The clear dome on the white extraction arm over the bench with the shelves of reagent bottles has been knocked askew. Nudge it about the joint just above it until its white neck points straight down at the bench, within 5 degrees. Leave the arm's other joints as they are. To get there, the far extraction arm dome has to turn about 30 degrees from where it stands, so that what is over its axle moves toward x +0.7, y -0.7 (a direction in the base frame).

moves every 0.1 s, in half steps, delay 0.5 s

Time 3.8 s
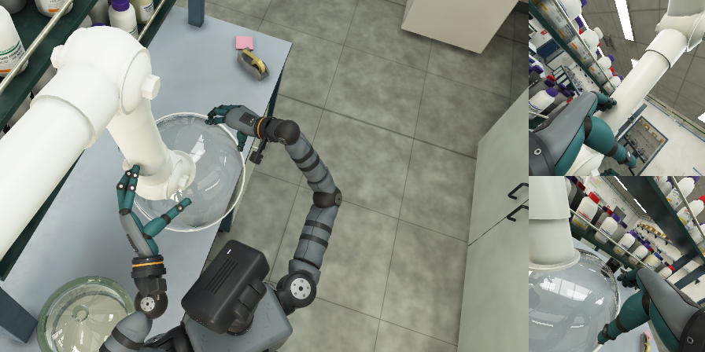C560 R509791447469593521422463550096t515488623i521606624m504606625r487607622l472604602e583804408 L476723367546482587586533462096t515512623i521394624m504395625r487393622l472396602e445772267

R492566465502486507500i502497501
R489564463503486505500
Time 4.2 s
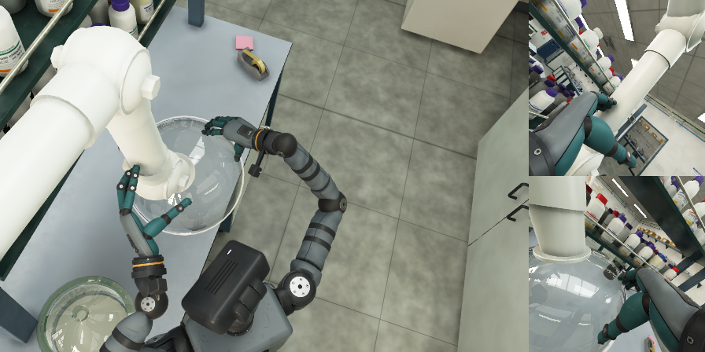C560 R507800443465591521421459546096t515488623i520608623m504606625r487607622l472604602e588810408 L476723367545482587586533462096t515512623i521394624m504394625r487393622l472396602e445771267

R489552457501486506500i502494503 L505498507
R488544461502488504500i502493503
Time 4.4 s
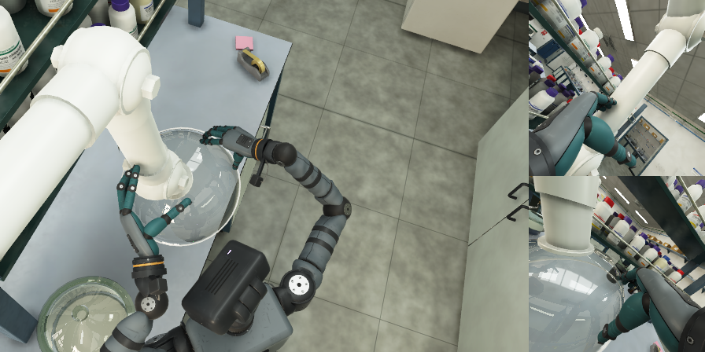C560 R506806439461590521421456542096t515488623i520609623m504606625r487607622l472604602e592815406 L476723367545482587586533462096t515512623i521394624m504394625r487393622l472396602e445771267

R491534470500490503500i502493503
R495528478500492503500i503493503
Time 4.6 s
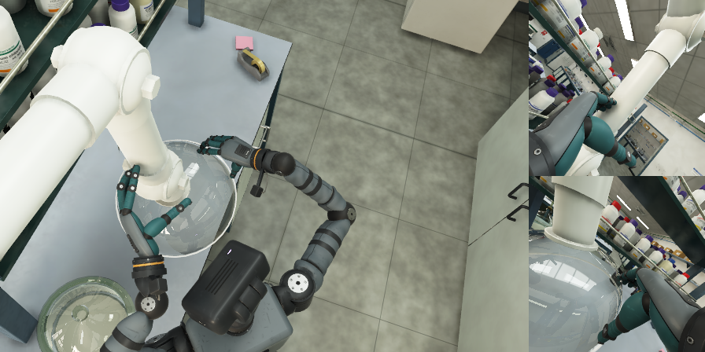C560 R505813435458588520420453537096t515488623i520609623m504606625r487607622l472604602e596819403 L476723367545482587586533462096t515512623i521394624m504394625r487393622l472396602e445771267

R497520485500494500500
R499514492498496499500 L504498508
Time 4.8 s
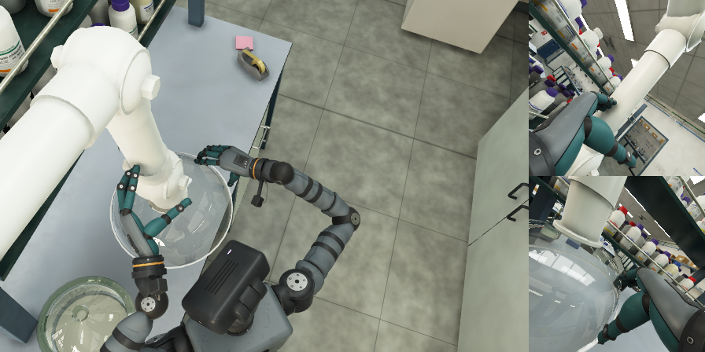C560 R503818430454587519420450532096t515488623i520609623m504606625r487607622l472604602e600822401 L476723367545482587586533462096t515512623i521394624m504394625r487393622l472396602e445771267

R501510496i502493502
R501508498 Lm502496500
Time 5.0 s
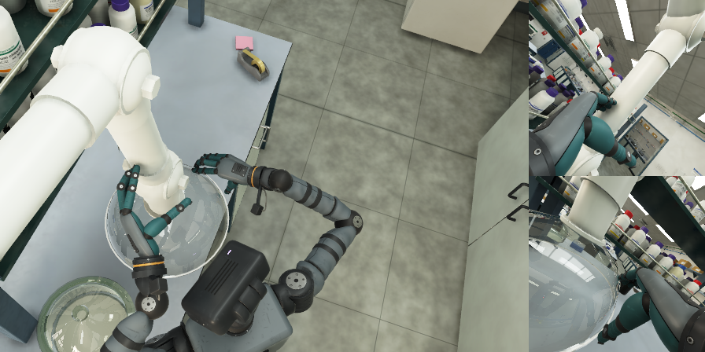C560 R502822426451585518420448529096t515488623i520607623m504606625r487607622l472604602e602823399 L476723367545482587586533462096t515512623i521394624m504394625r487393622l472396602e445771267

hold
Lm503496500
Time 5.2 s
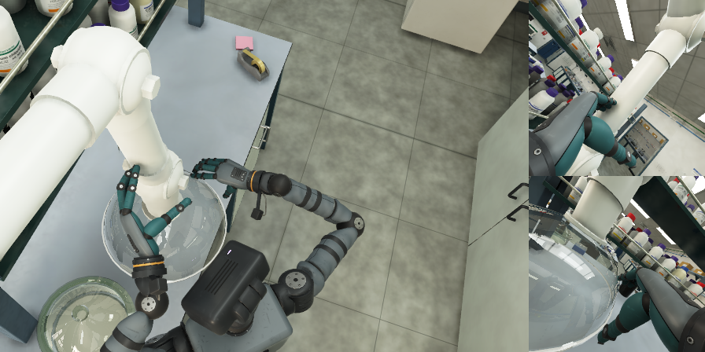C560 R501824424449584517420446527096t515488623i521607624m504606625r487607622l472604602e604824398 L476723367545482587586533462096t515512623i521394624m504393625r487393622l472396602e445771267

R503504503i501493503 L503500505
R511494512 L499504494
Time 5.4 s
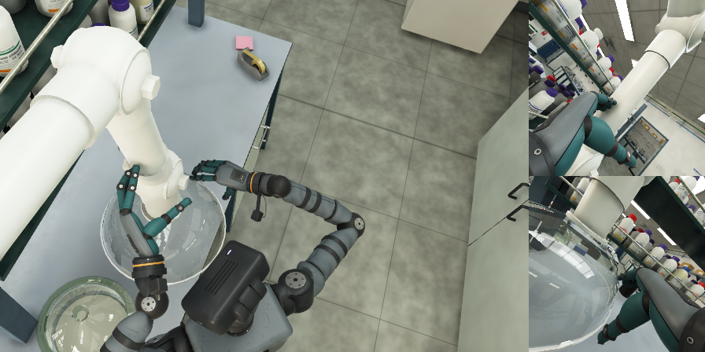C560 R501825423449584517420446527096t515488623i521607624m504606625r487607622l472604602e604824397 L476722367545482587586533462096t515512623i521394624m503394625r487393622l472396602e445771267

R521478525497500500500 L496508479m502496500
R535458533492506506500i500498500 L490512456m499500500
R546446535487512513500i499505499 L485516436m498503500
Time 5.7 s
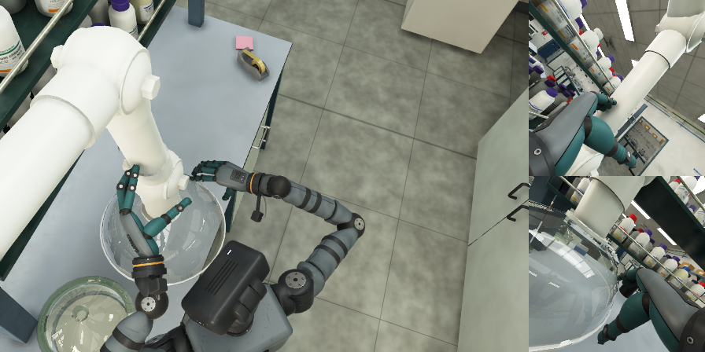C560 R501825423449584517420446527096t515488623i522606624m504606625r487607622l472604602e604825397 L476722367545482587586533462096t515512623i521394624m504394625r487393622l472396602e445771267

R548446529483516515500i499506498 L486518429
R544454523480516515500i499505499 L485520433
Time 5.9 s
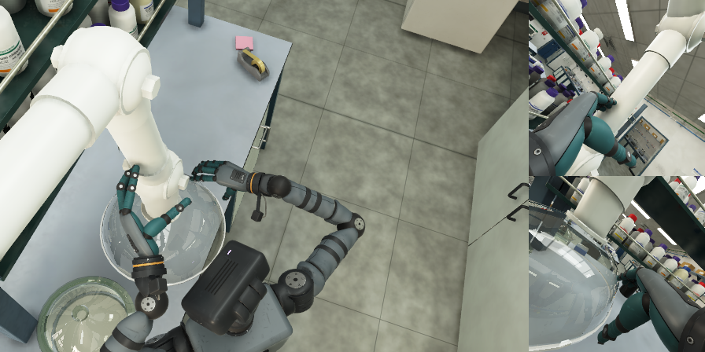C560 R501825423449585516420447527096t515488623i522605624m504606625r487607622l472604602e604825397 L476723366545482587586533462096t515512623i521394624m505393625r487393622l472396602e445771267

R540460520479516516500 L484520438
R537466518479516516500 L484520441m500501500
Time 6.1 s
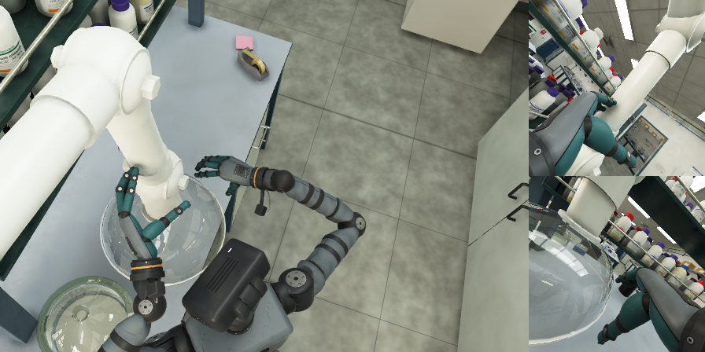C560 R504822427449584515420447528096t515488623i522599626m504606625r487607622l472604602e605824397 L476724364546483587586534461096t515512623i521394624m506390625r487393622l472396602e444773266

R530472511484514513500 L489518447
R522480505490510510500 L493514461
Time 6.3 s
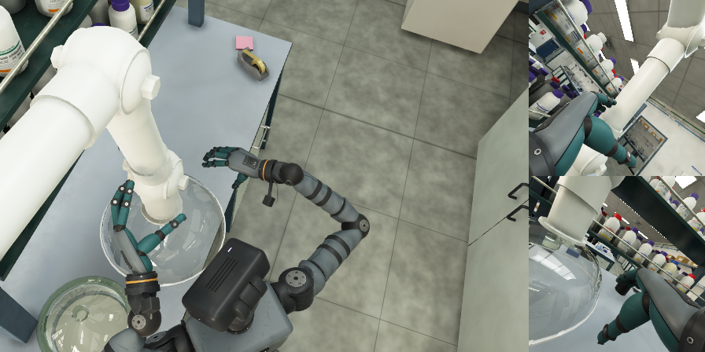C560 R509816431445582513425444536096t515488623i522602625m504606625r487607622l472604602e607822395 L474726357546482587586534461096t515512623i521394624m505392625r487393622l472396602e440779263

R512488502495506506500 L498506477
hold
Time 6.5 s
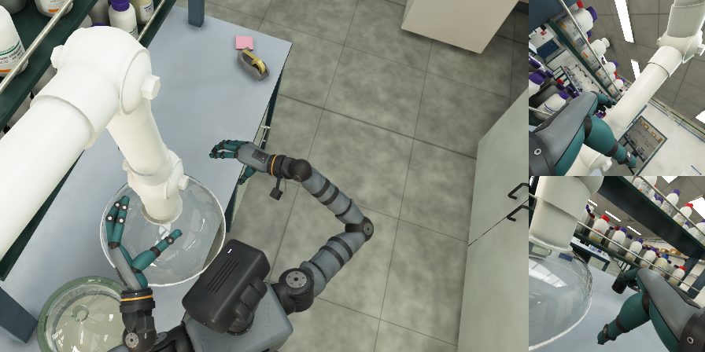C560 R514811433441580510431443544096t515488623i521606624m504606625r487607622l472604602e609821393 L472728350546482587586534461096t515512623i521394624m504393625r487393622l472396602e437785261

R501500498
hold
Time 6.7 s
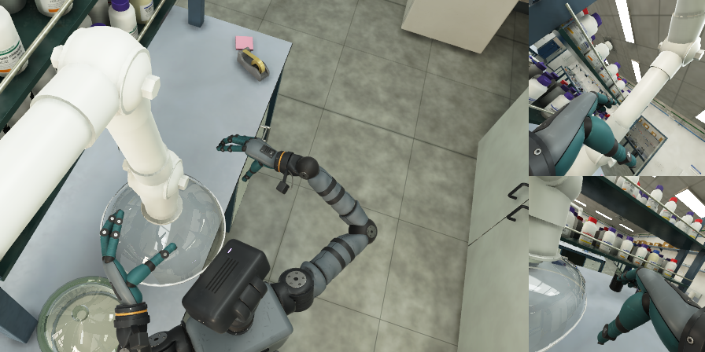C560 R517807435437577508437443553096t515488623i521606624m504606625r487607622l472604602e611820391 L470730344546483587586534461096t515512623i521394624m504393625r487393622l472396602e433791261

hold
hold
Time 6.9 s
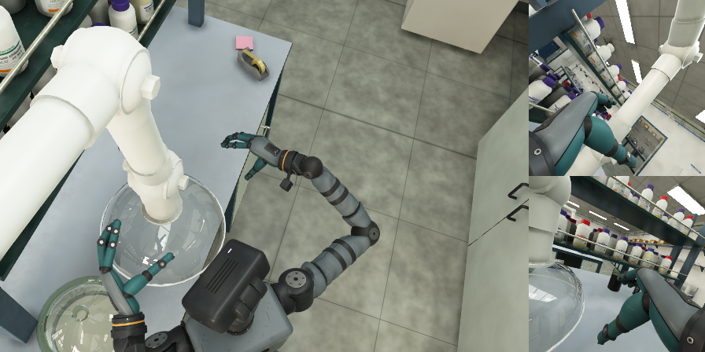C560 R519806436434575507441443557096t515488623i521606624m504606625r487607622l472604602e612819389 L469731340546483587586534461096t515512623i521394624m504394625r487393622l472396602e431795261

R499500494 L501500496
R498500493 L501498493
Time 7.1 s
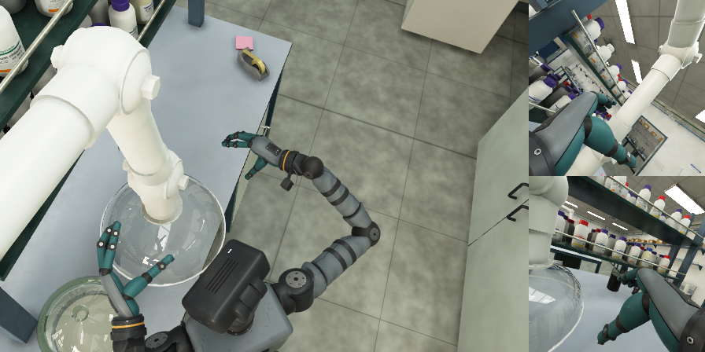C560 R519805436434575507441443557096t515488623i521606624m504606625r487607622l472604602e613819389 L470731340546483587586534461096t515512623i521394624m504394625r487393622l472396602e431796261

hold
hold
hold
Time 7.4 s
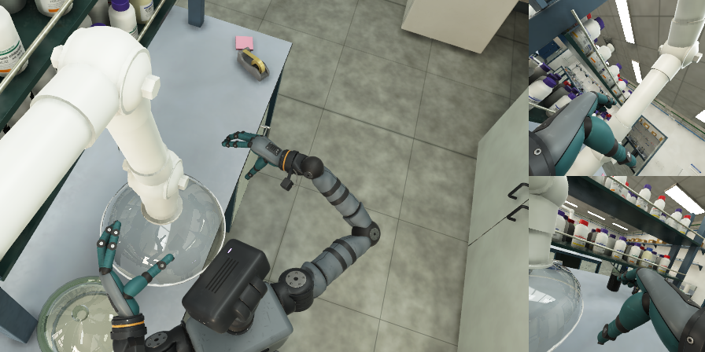C560 R519805436434575507441443557096t515488623i521606624m504606625r487607622l472604602e613819389 L470731340546483587586534461096t515512623i521394624m504394625r487393622l472396602e431796261

hold
hold
